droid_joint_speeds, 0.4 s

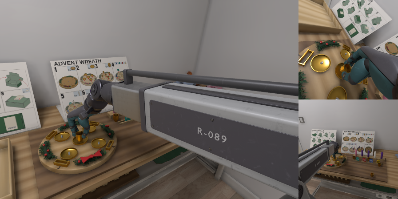R joints -11 78 104 20 -45 -34, 693 185 70, 0 0 -100, 82 57 0, 22, tips 15 27 122, 24 64 123, 6 64 123, -8 28 64, -17 32 56. Torso joints 694. Base. Camera 126 279 493, 73 -53 -43, -54 -84 10

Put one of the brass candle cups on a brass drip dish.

[-0.35, 0.00, -0.003, -1.79, -0.17, 3.05, 0.93, 0.000, 0.000, 0.000, 0.000, 0.000, 0.000, 0.000, 0.000, 0.000, 0.000, 0.000, 0.000, 0.000, 0.000, 0.000, 0.000, 0.000, 0.000, 0.000]
